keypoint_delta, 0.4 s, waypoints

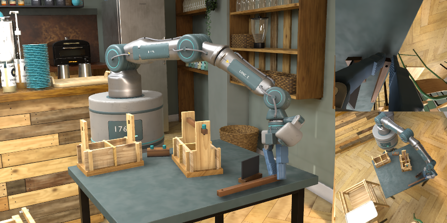R 345 456 1193, -3 95 -30, 50 -25 -83, 15. Base. Camera 481, -1 19 98, 100 3 0

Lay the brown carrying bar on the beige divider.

R499401500504499494496503507 B500500500
